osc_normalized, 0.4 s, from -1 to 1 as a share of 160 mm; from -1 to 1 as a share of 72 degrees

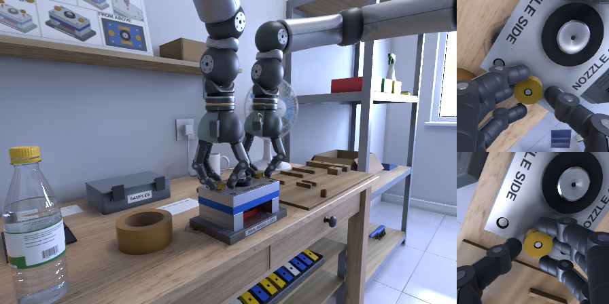R 507 -15 872, 4 7 -100, 85 53 7, 31, tips 0 -20 144, 23 12 144, 0 28 147, -23 12 144. L 507 119 873, 5 -3 -100, -85 -52 -3, 31, tips 0 21 144, 23 -12 144, 0 -27 147, -23 -12 144. Base. Camera 116 492 1017, 69 -70 -15, -71 -70 -2

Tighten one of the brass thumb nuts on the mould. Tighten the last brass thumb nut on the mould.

[0.004, 0.004, 0.005, -0.001, -0.002, 0.030, 0.39, 0.000, -0.011, 0.000, 0.000, 0.028, 0.009, 0.000, -0.021, -0.001, 0.000, 0.040, 0.007, 0.003, 0.001, 0.004, 0.003, 0.000, 0.031, 0.41, 0.000, 0.011, 0.000, 0.000, -0.026, 0.009, 0.000, 0.021, -0.001, 0.000, -0.035, 0.007, 0.000, 0.000, 0.000]
